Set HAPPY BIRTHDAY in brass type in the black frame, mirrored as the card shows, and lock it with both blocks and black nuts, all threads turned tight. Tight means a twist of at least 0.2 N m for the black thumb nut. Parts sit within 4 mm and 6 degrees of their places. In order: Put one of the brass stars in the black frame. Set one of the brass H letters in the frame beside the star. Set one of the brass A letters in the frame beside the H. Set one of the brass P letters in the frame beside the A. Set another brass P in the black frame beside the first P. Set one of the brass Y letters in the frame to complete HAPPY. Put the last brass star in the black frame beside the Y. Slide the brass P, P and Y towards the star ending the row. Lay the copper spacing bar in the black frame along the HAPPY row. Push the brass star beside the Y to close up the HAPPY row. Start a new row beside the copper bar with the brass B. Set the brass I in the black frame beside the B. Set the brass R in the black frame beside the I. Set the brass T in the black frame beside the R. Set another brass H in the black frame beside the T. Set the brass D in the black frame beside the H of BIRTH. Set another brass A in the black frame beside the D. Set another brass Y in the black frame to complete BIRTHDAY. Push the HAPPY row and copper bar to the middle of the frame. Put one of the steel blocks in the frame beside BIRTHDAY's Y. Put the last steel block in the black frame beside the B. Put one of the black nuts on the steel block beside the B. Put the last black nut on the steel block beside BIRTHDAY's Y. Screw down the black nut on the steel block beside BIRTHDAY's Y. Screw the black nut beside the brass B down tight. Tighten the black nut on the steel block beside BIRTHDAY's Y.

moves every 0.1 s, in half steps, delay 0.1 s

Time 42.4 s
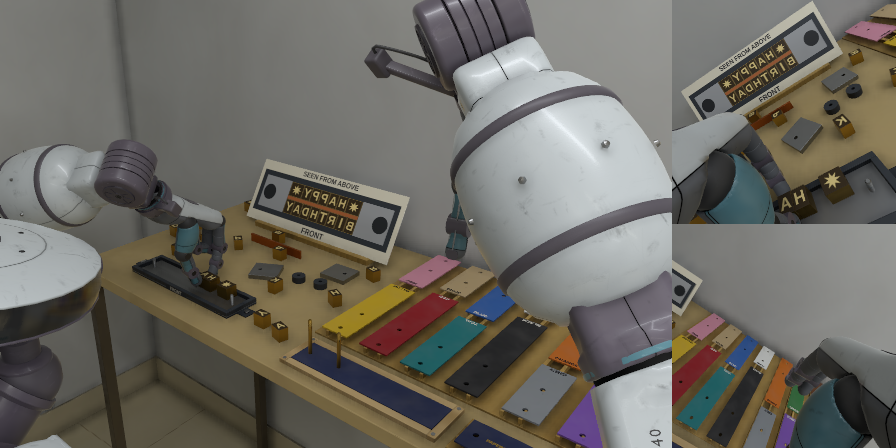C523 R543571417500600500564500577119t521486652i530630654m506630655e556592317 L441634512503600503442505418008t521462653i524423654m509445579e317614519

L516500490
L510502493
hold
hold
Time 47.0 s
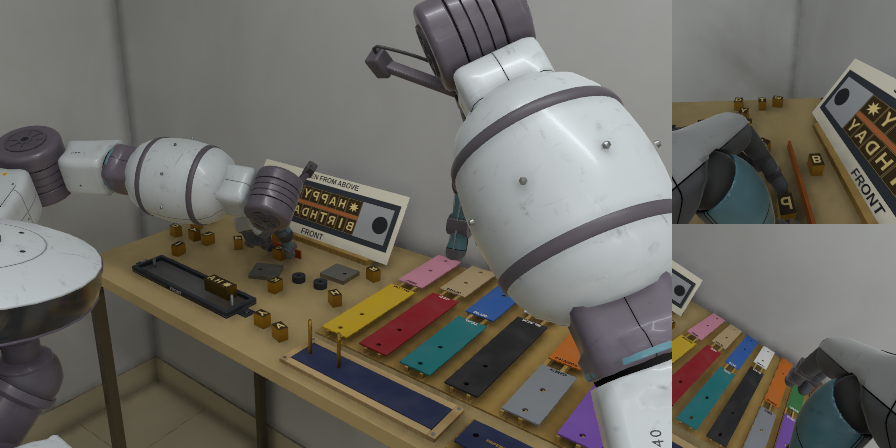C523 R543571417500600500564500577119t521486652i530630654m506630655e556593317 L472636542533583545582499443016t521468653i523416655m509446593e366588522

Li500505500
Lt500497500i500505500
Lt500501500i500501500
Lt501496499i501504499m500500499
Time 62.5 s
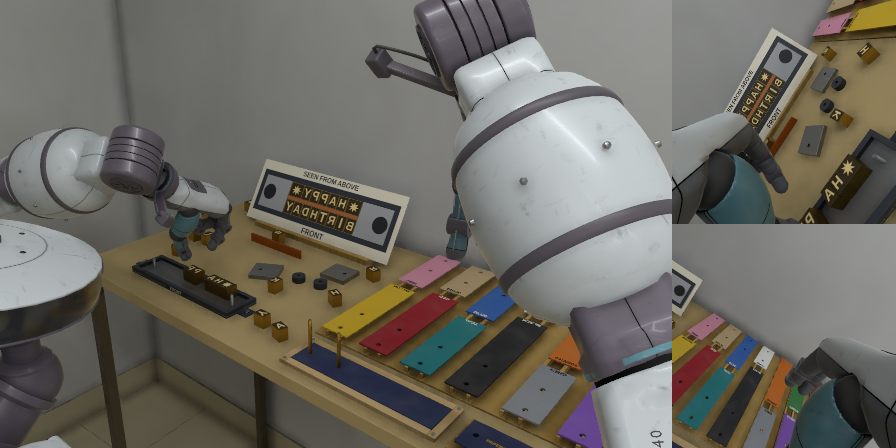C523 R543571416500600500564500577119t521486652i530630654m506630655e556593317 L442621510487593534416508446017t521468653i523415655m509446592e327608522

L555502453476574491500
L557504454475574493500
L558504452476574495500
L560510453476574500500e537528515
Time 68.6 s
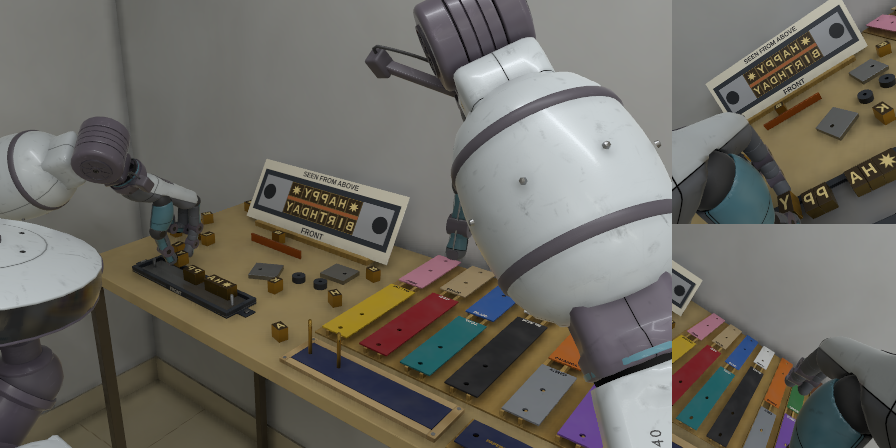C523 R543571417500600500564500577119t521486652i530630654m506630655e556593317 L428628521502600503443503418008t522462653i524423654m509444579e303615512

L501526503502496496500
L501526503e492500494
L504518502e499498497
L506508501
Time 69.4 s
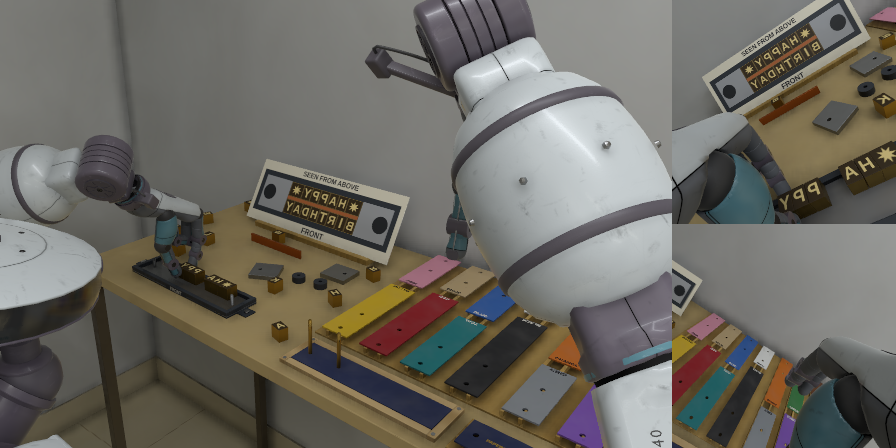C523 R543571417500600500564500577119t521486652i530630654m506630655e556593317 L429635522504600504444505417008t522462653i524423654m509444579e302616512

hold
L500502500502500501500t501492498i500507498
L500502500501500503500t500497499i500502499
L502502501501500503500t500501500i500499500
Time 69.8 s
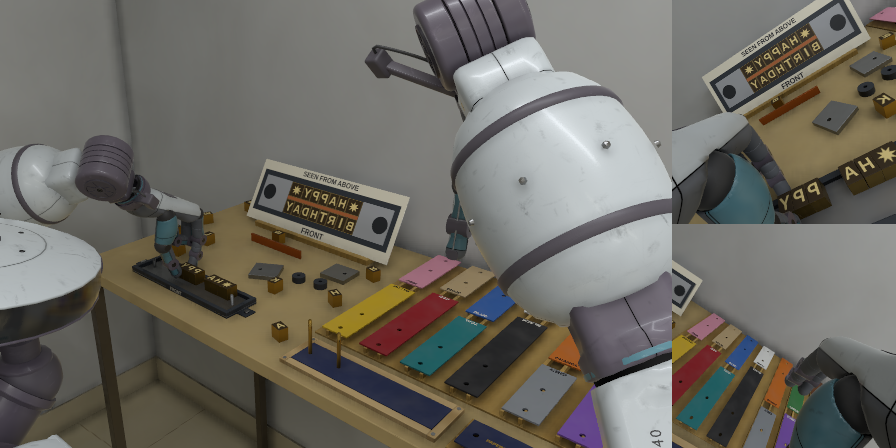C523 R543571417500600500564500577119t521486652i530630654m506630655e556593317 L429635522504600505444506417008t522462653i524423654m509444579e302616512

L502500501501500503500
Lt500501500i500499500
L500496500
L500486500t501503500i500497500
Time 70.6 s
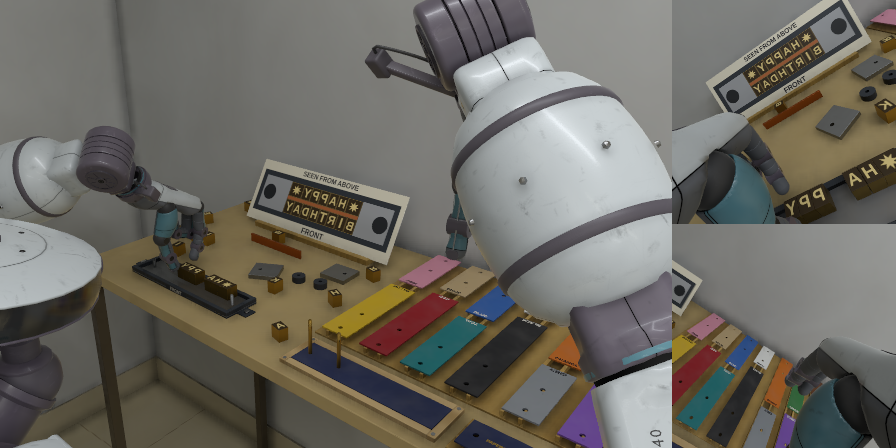C523 R543571417500600500564500577119t521486652i530630654m506630655e556593317 L429630522502600505444505417017t522468653i524418654m509444579e304615513

L508458550500502500500m500502509
L512468578500506500500e515490507
L514478602500508500500m500501504e515492507
L515486611500506500500m500500503
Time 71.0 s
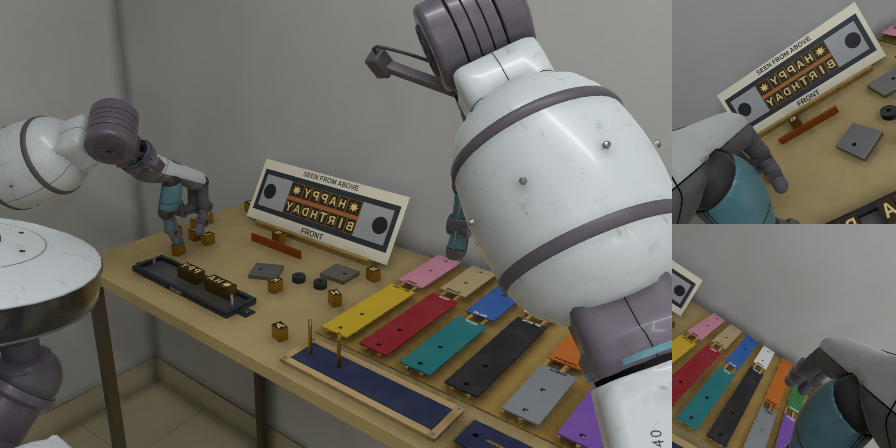C523 R543571417500600500564500577119t521486652i530630654m506630655e556592317 L431621532502600504442505418017t521469653i523416654m509446589e308613514

L516492613501506498500
L516494613501508498500m500499502
L516492613503508499500
L517494611503506499500e536498517
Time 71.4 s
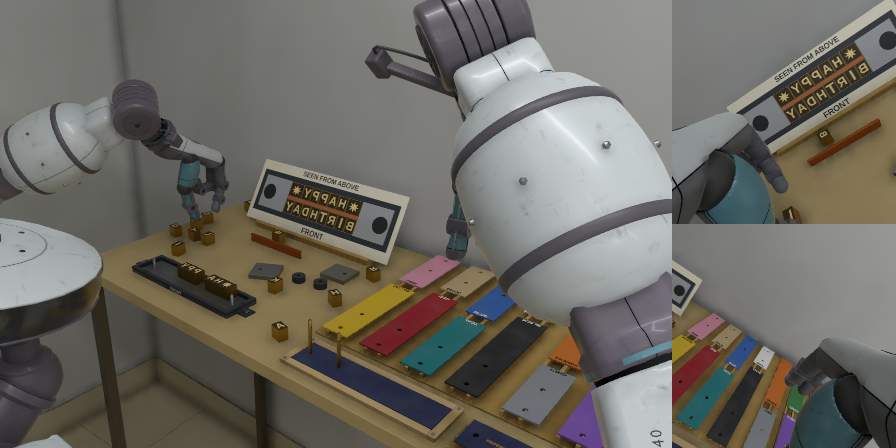C523 R543571417500600500564500577119t521486652i530630654m506630655e556592317 L436618559502600503437503422017t521469653i523415654m509446592e316613518

Re500500500 L517494611503506499500e541492517
L516492613503506499500e547492517
L516490613503508499500e555494519
L515502611503508499500e556496517
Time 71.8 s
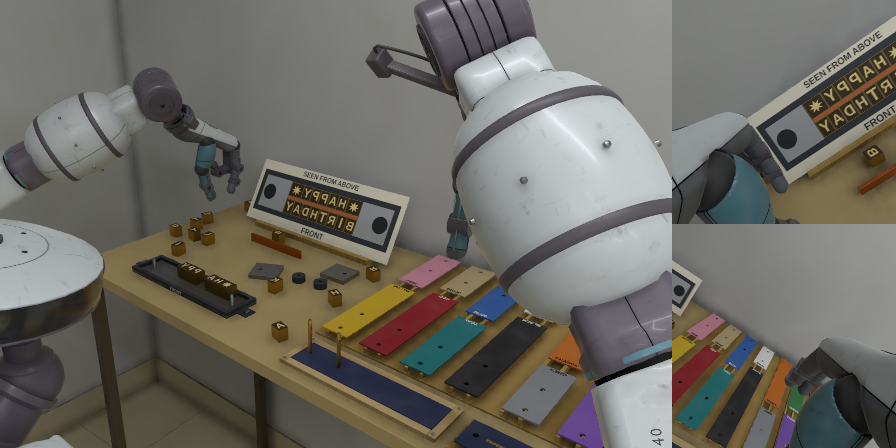C523 R543571417500600500564500577119t521486652i530630654m506630655e556592317 L440616583502600502433503425017t521469653i523415654m509446593e327611522

Re500500500 L516516607503506499500
L513536590503504499500e548510516
L511558576502504501500e532516508
L509552557503504499500
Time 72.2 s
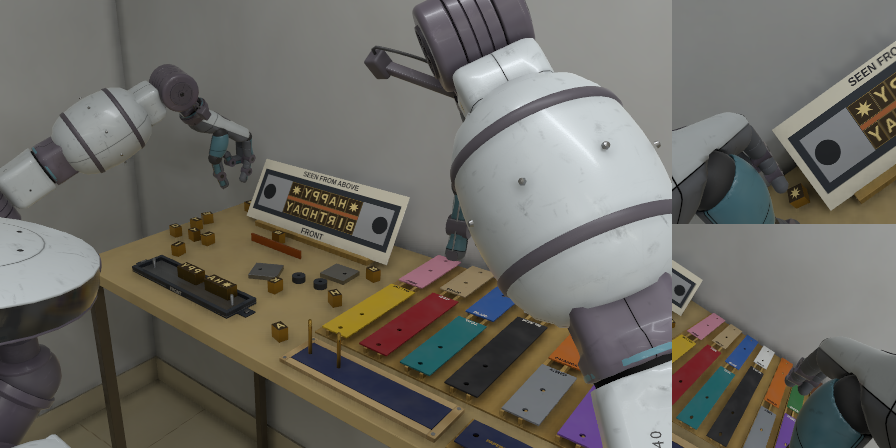C523 R543571417500600500564500577119t521486652i530630654m506630655e556592317 L444622604502600502430503429017t521469653i523415654m509446593e338613525

L505538537
L502522519
hold
hold
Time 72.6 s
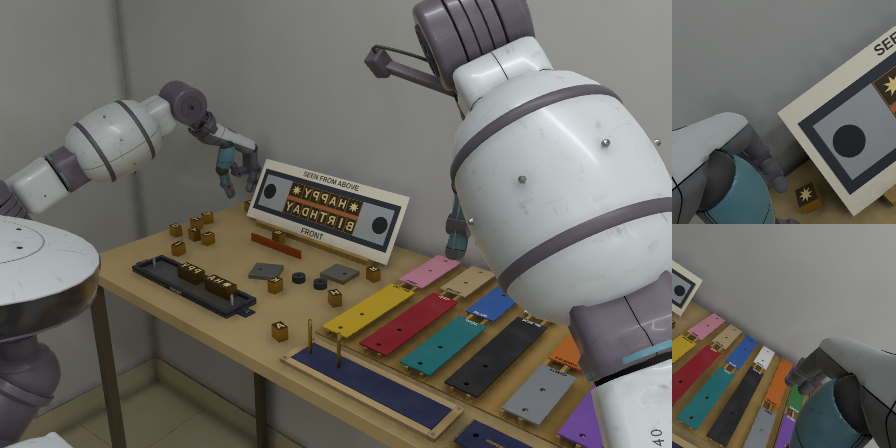C523 R543571417500600500564500577119t521486652i530630654m506630655e556592316 L445628611503600502429504430017t521469653i523415654m509446593e340615526

hold
L521502497500502500500
L539510496500504500500
L533526496
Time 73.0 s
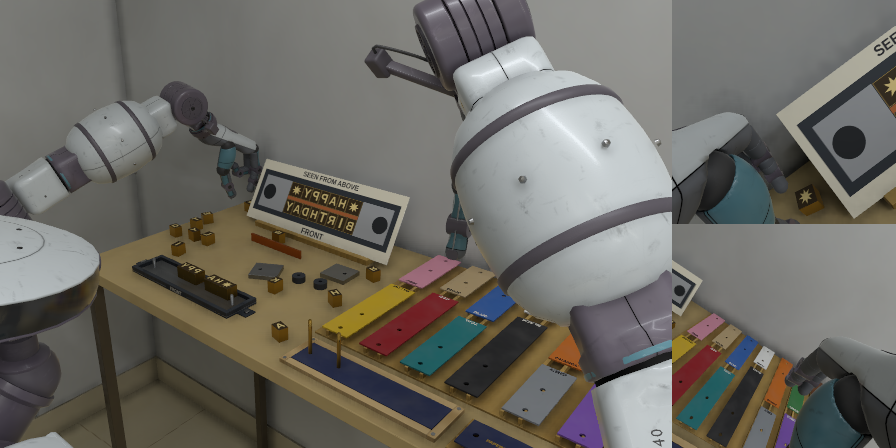C523 R543571417500600500564500577119t521486652i530630654m506630655e556592316 L448629610503600502428504431017t521469653i523415654m509446593e343615526

L510538498
L497532501
L497518501
L500508500
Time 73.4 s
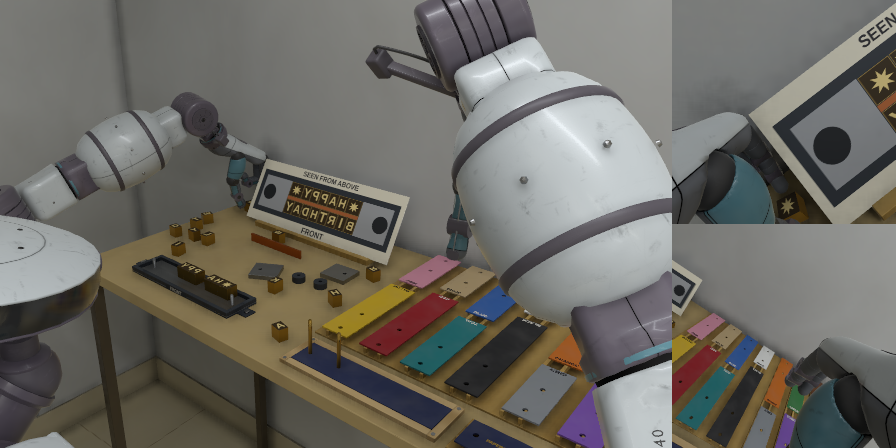C523 R543571417500600500564500577119t521486652i530630654m506630655e556592316 L450635610503600503428504431017t521469653i523415654m509446593e342618526

hold
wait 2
Lt500499500
Lt500495500i500503500
Lt500492500i500507500
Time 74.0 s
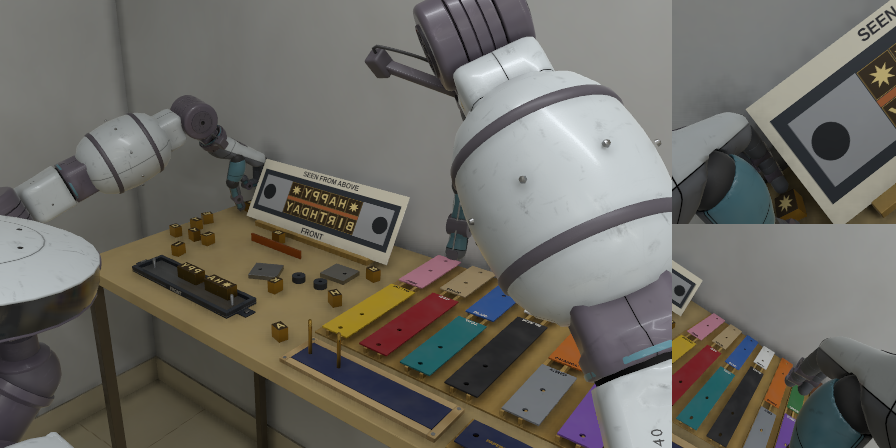C523 R543571417500600500564500577119t521486652i530630654m506630655e556592316 L450636610503600503428504431017t521468653i523416654m509446593e342618526

Lt500496500i501509501
Lt500496500i500503500
Lt500499500
Lt501494498i501504498m500500498
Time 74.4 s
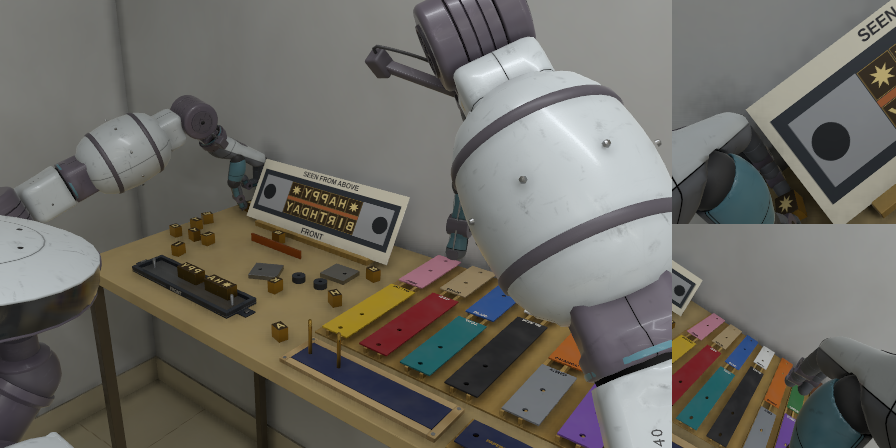C523 R543571417500600500564500577119t521486652i530630654m506630655e556592316 L450636610503600503428504431009t521463653i523421655m509446593e342618526

Lt501490497i502509497m500501496
L500498500t501490497i502511497
L501484498m500500496
L501466498m500500496e504480500
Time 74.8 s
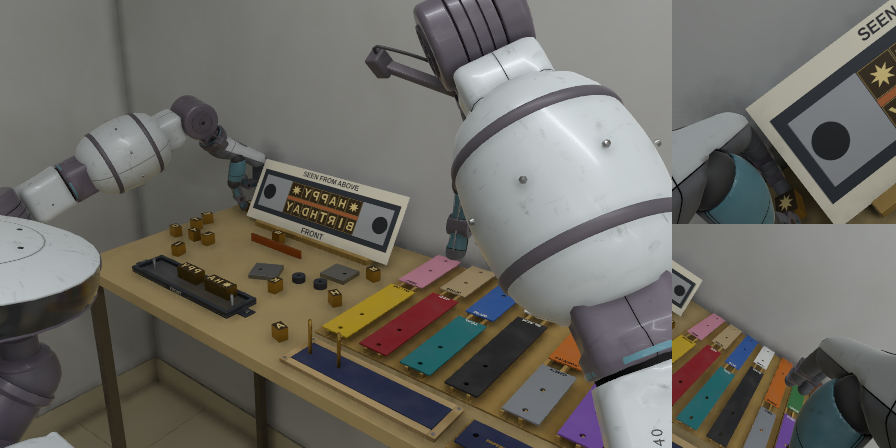C523 R543571417500600500564500577119t521486652i530630654m506630655e556592316 L450636610503600502428504431006t522461653i524422654m509447589e343618526

L500450500m500500496
L499440497m500500496
L498430486
L493422472499498502500m500500496
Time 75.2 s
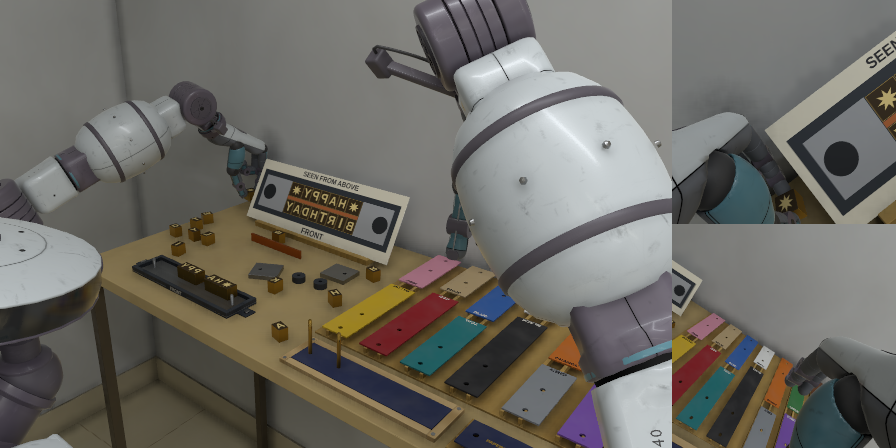C523 R543571417500600500564500577119t521486652i530630654m506630655e556592317 L450626610503600502428504431007t522461653i524422654m509446585e344614526

L487418452499496502500e487466494
L482422434500496500500t501490498m500499497e466470488
L475450411500494500500e444484487
Re499498497 L472480394498494499500e429500482
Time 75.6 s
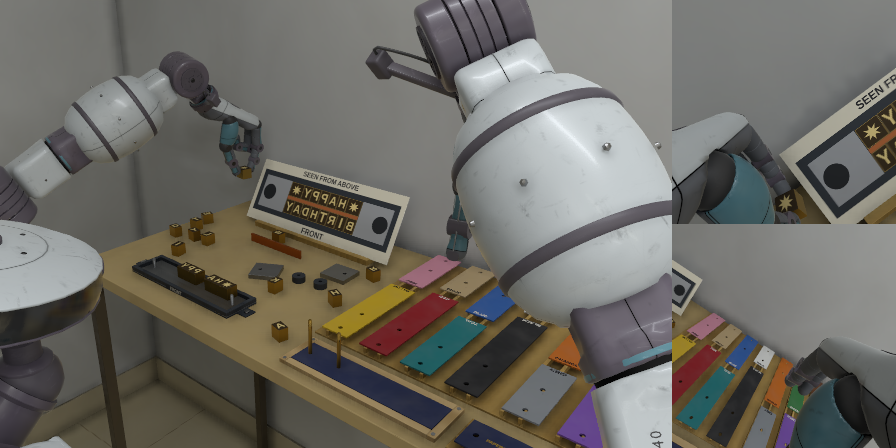C523 R543571417500600500564500577119t521486652i530630654m506630655e556593317 L447608598503600503430504429007t522461653i524422654m509446580e338606524

L468504388497492501500m500499499e423512480
L469502386497492501500e429506478
L468504384497494501500
L471502383497494501500
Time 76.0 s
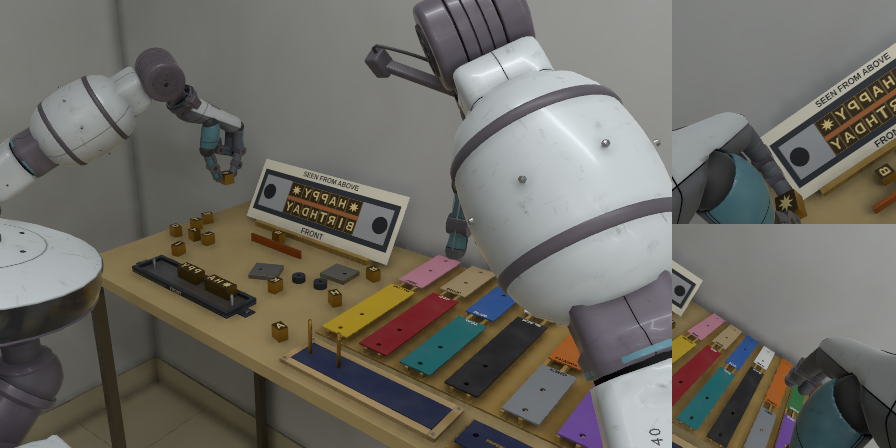C523 R543571417500600500564500577119t521486652i530630654m506630655e556592317 L439607574503600504434505425007t522461653i524422654m509444579e322608520

L470502385497492501500
L470502385496492500500e453498478
L470502385496494500500
L470504385497494501500
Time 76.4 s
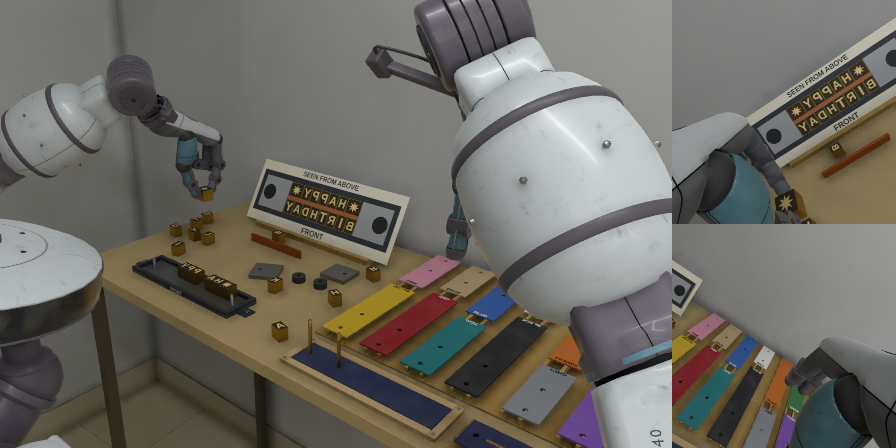C523 R543571417500600500564500577119t521486652i530630654m506630655e556592316 L432608549503600504438505421008t522461653i524422654m509444579e311609516

L469516386497494501500
L473532397497494501500
L482560434e466514482
L491582472496498503500e466520484
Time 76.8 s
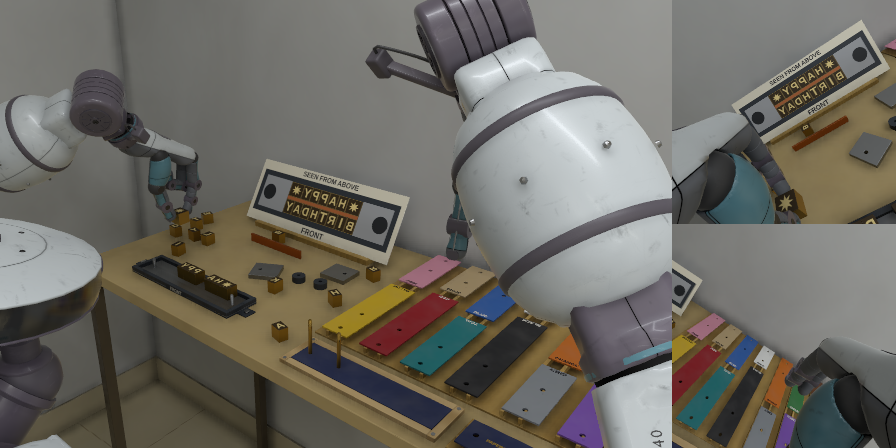C523 R543571416500600500564500577119t521486652i530630654m506630655e556592316 L425613526503600504442505419008t522461653i524422654m509444579e303611512

L499578493
L501558498
L500530500498500499500
hold
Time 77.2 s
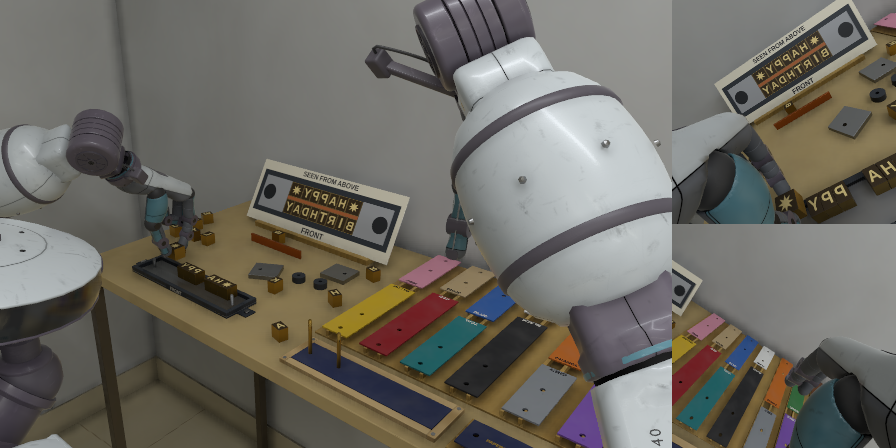C523 R543571417500600500564500577119t521486652i530630654m506630655e556592316 L425628525502600503442503418008t522461653i524422654m509444579e300615510

L500498500
hold
hold
hold
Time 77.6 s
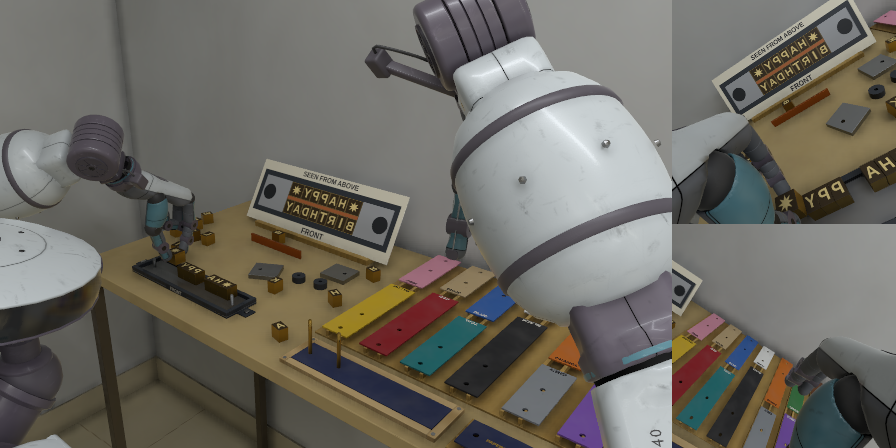C523 R543571417500600500564500577119t521486652i530630654m506630655e556592316 L425628525502600503443503418008t522461653i524422654m509444579e299615510

L496508503
L494520504500498500500
L495526502
L500526500
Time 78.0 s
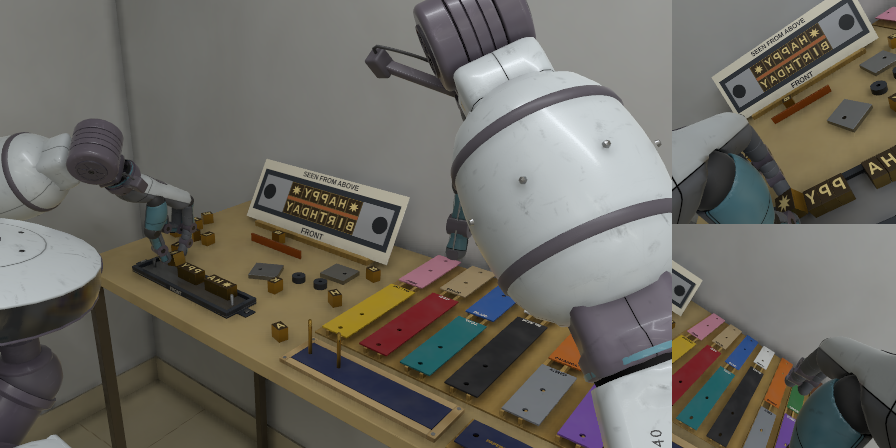C523 R543571417500600500564500577119t521486652i530630654m506630655e556592316 L424631525502600502443503418007t521461653i524422654m509444579e298616509

L504520502
L505512503
L506508501
L506504501t503490497
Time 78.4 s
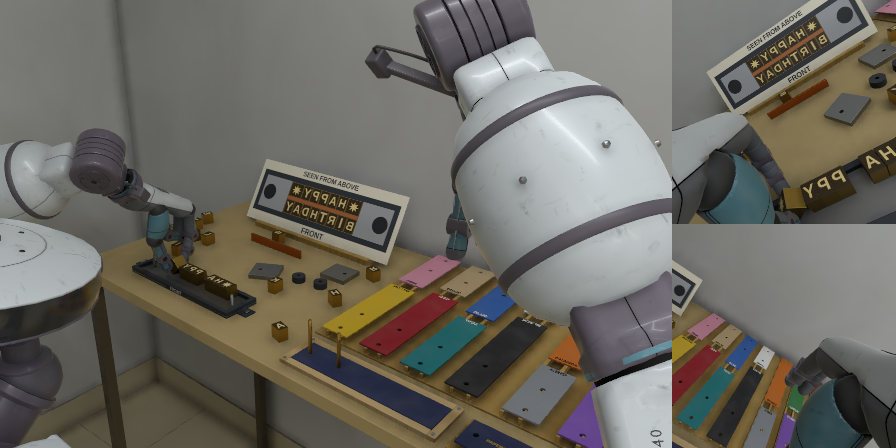C523 R543571417500600500564500577119t521486652i530630654m506630655e556592316 L425634525502600502443503418007t521461653i524422654m509444579e298617509

hold
L502504501
hold
Li500508498
L502504501499500502500
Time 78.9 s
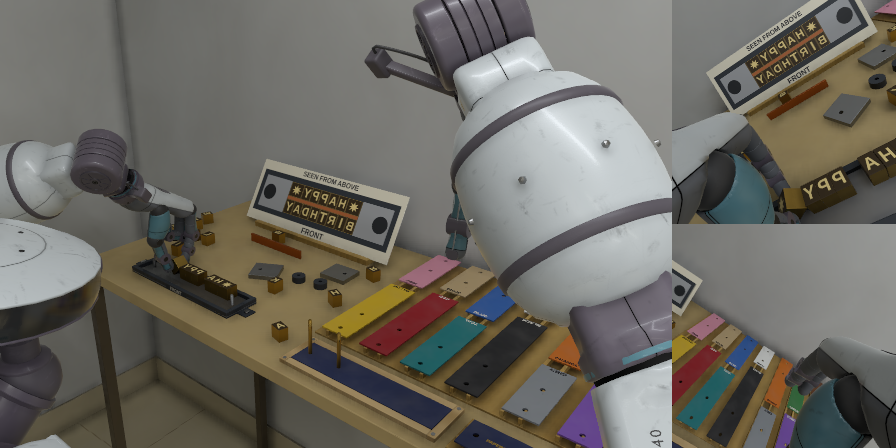C523 R543571416500600500564500577119t521486652i530630654m506630655e556592316 L425634525502600503443503418008t521462653i524423654m509444579e298617509

L500500500504500506500
L501496498508502511500
L504494495514502518500
L504494495519500525500e547478526
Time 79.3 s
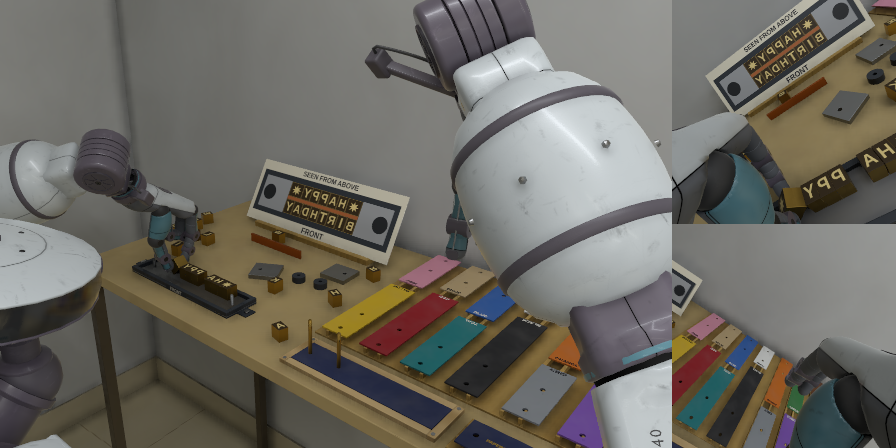C523 R543571417500600500564500577119t521486652i530630654m506630655e556592316 L425633525495600508442504418008t522461653i523422654m509444579e302616512

L505496494522500528500i501510497
L505498494523500531500
L504500495525500532500
L506504496525500532500
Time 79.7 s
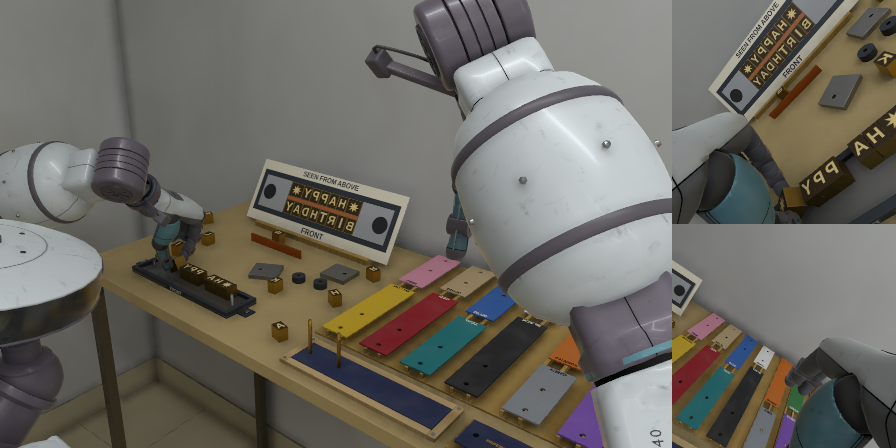C523 R543571417500600500564500577119t521486652i530630654m506630655e556592317 L425633525474593526441506419008t523461653i523422654m509444579e314612517

L506504496525500532500
L506506496523500531500e557476520
Re501502498 L507506494520500527500e549452509
L508506493518500524500e538428500
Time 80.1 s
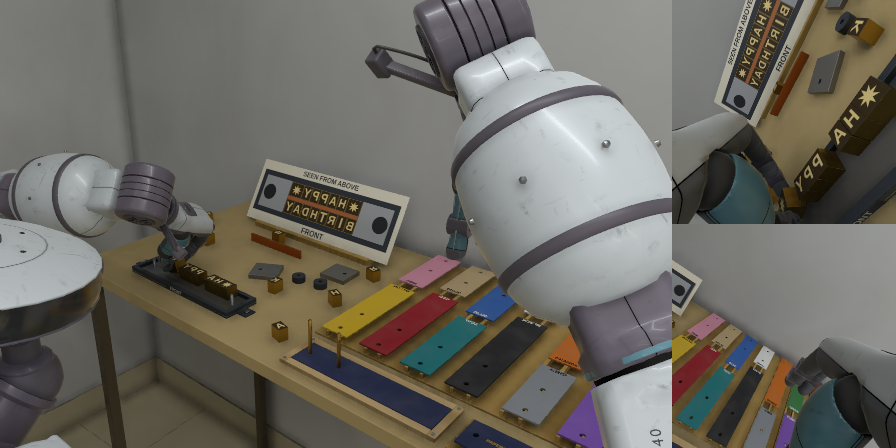C523 R543571417500600500564500577119t521486652i530630654m506630655e556592317 L425634525456580541440507420008t523461653i523422654m509444579e326606521

L505504494514500518500e531434495
L504502497510500511500e520456496
hold
L500500500
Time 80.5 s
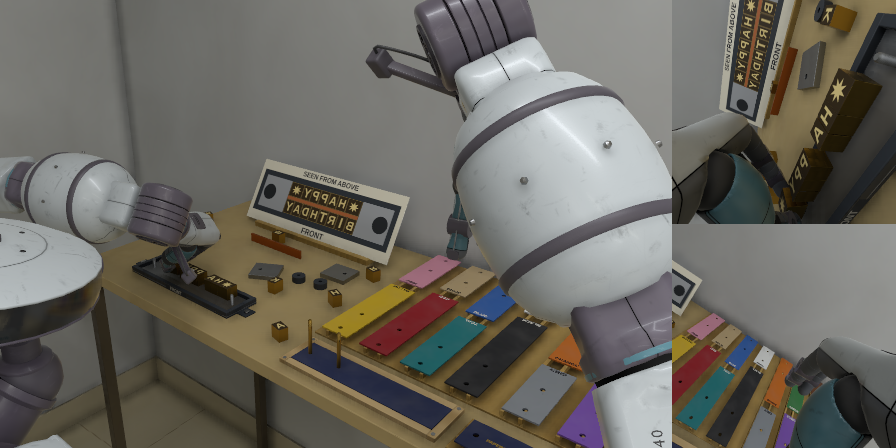C523 R543571416500600500564500577119t521486652i530630654m506630655e556592317 L426634524449572547439508421008t523461653i523422654m509444579e330596520

hold
hold
L503502499501506507500
L504504500501512512500
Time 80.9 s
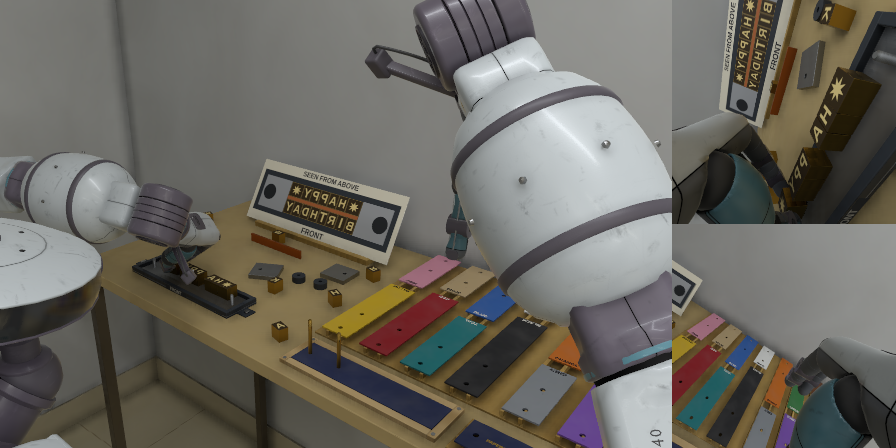C523 R543571417500600500564500577119t521486652i530630654m506630655e556592317 L426635524448571548438507422008t523461653i523422654m509444579e331596520

L504504502500510509500
L501504503
Lt500489498
hold
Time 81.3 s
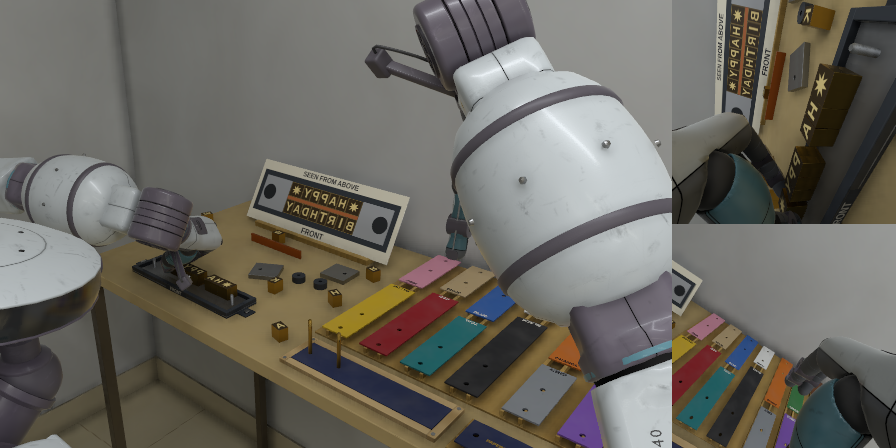C523 R543571416500600500564500577119t521486652i530630654m506630655e556592317 L426635524448569550434505425008t523462653i524423654m509444579e331596520

hold
hold
Lt501491498i501507499
L502502501502500501500t500497499i500502499e500494500
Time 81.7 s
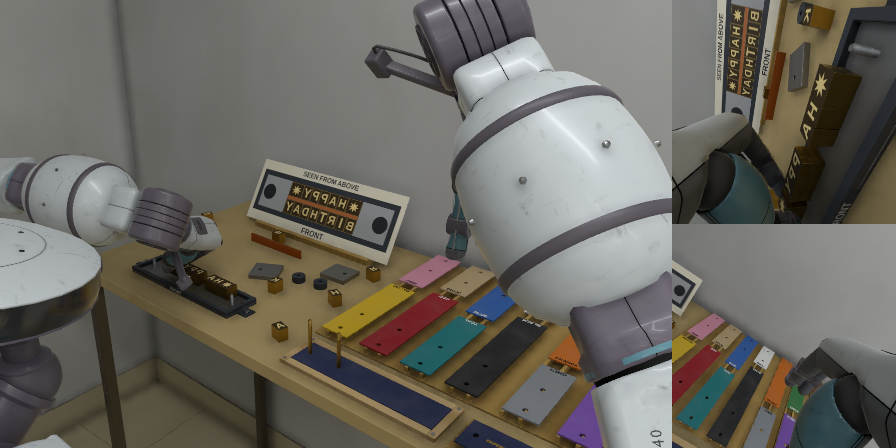C523 R543571416500600500564500577119t521486652i530630654m506630655e556592317 L426635524448569550434505425008t522462653i524423654m509444579e331596520

Lt500501500i500499500e505492498
L501502503502500501500
L499500502502500501500i500499500
L500496500t501500500i500499500
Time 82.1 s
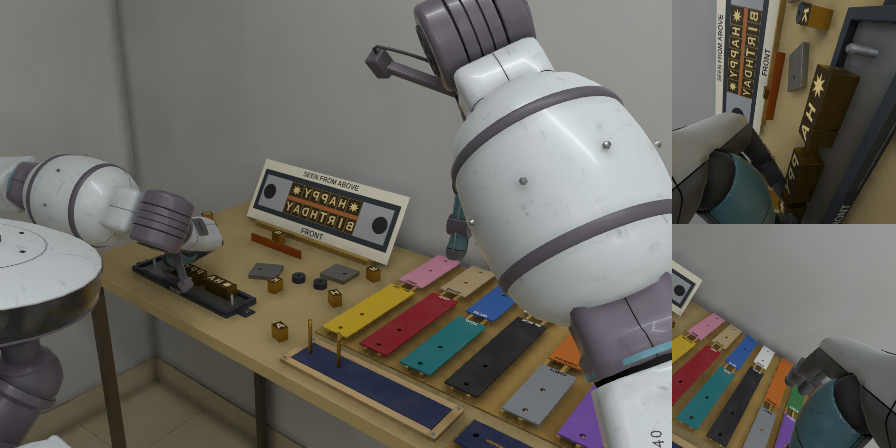C523 R543571417500600500564500577119t521486652i530630654m506630655e556592317 L427635525447568551434505425011t522464654i523422654m509444579e331595520

L500486500t500502500i499497500
L500476500t499506499i499495500m500501503
L500466500m500500507
L501460498496500498500t500503500m500500507
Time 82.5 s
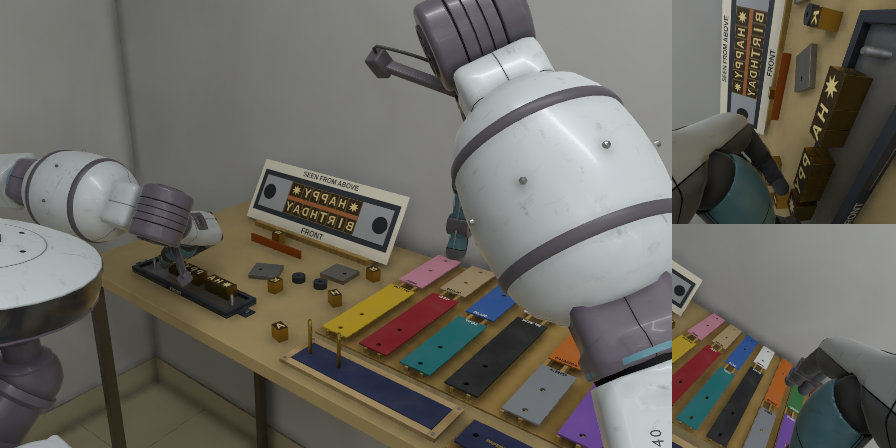C523 R543571417500600500564500577119t521486652i530630654m506630655e556592317 L427630525447567552434505425017t522469653i523417654m509445582e331593520

L510464493485498484500i500499500m500500504
L517472488475494468500t500499500m500500503e482522500
L521484483464492454500m500500503
L526494481459492446500
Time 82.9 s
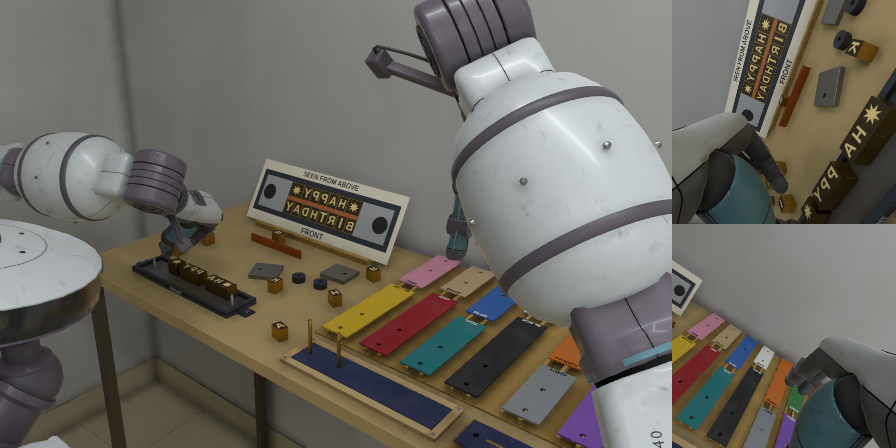C523 R543571416500600500564500577119t521486652i530630654m506630655e556593317 L430625521461585536438505422018t522469653i523416654m509445588e327597519

L525506479457490440500m500500503
L524516478459490441500
L518520484468492454500m500500503
L511518490481494469500e464542492
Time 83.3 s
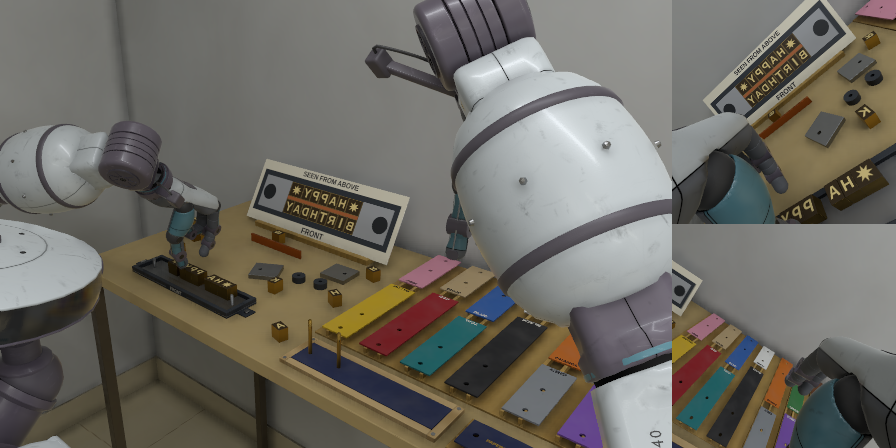C523 R543571417500600500564500577119t521486652i530630654m506630655e556593317 L436627516493599510444504417018t522469653i523416654m509445591e318604518

L507510494492498485500m500500502
hold
L500502500
hold
